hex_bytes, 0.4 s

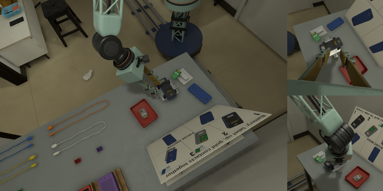R -27 713 358, 46 89 -7, -11 -2 -99, 45. Base. Camera 1569, -12 91 40, 99 13 0

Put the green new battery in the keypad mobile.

9A05B48DCAE49102A6BED800800800
